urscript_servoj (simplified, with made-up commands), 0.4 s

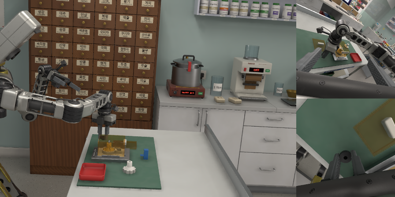R joints 79 26 -81 76 -100 92 5, 523 -127 887, 0 0 -100, 70 -72 0, 25. L joints 31 16 -12 139 -120 81 24, 388 26 1113, 48 -84 -24, -75 -54 38, 110. Torso joints 386. Camera 3 -1825 1540, 39 89 -24, 92 -39 7
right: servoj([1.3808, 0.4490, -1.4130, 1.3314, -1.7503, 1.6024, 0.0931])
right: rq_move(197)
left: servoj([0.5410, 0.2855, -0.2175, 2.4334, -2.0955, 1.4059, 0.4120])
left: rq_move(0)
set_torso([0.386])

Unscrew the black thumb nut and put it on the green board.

right: servoj([1.3392, 0.4505, -1.4278, 1.3253, -1.7809, 1.5522, 0.1314])
right: rq_move(255)
